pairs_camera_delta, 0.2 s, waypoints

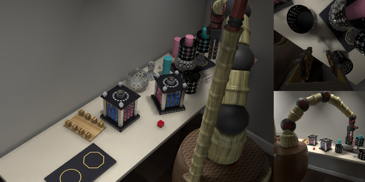R 424 -215 1957, 1 76 64, 3 -64 76, 42. Base. Camera 2056, 5 -76 -65

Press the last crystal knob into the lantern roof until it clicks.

position x=+35 y=+17 z=+39 rotation rx=+0.4 ry=+2.4 rz=+0.3 | base forward=+0 left=+0 turn_left=+0.0
